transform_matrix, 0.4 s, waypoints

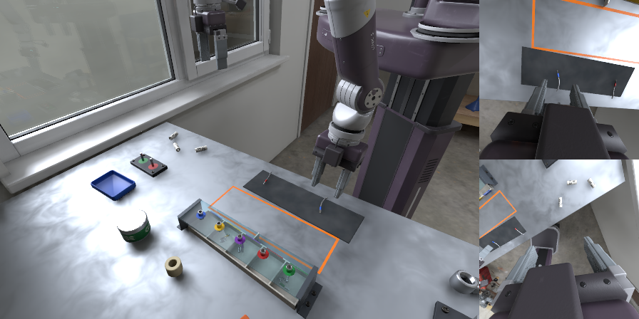R 462 -145 292, 1 0 -100, 29 -96 0, 94. L 274 210 74, 15 3 -99, 57 -82 6, 47. Camera 568 603 484, -18 -79 -58, -97 25 -4
right matrix: 0.957 0.291 0.009 0.462 0.291 -0.957 0.000 -0.145 0.009 0.003 -1.000 0.292; gripper: 0.094
left matrix: 0.809 0.569 0.149 0.274 0.571 -0.820 0.030 0.210 0.139 0.061 -0.988 0.074; gripper: 0.047

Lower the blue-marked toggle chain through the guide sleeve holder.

right matrix: 0.959 0.285 0.003 0.463 0.285 -0.959 -0.003 -0.145 0.002 0.004 -1.000 0.292
left matrix: 0.820 0.572 0.002 0.244 0.572 -0.820 0.001 0.180 0.002 0.000 -1.000 0.046
